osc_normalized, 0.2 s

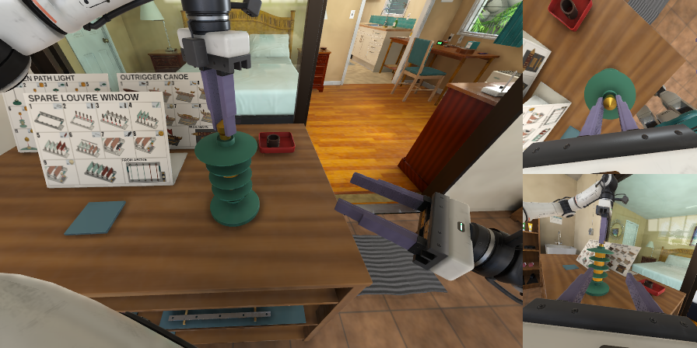R 440 -39 199, 27 96 0, 96 -27 0, 77. L 466 241 271, 0 0 -100, -34 -94 0, 29. Base. Head 21 42. Camera 148 31 466, 69 27 -67, 37 -93 0

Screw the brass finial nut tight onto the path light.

[0.000, 0.000, 0.000, 0.000, 0.000, 0.000, -0.21, 0.001, -0.002, -0.001, 0.000, 0.000, -0.042, 0.32, 0.000, 0.000, 0.000, 0.000, 0.000]
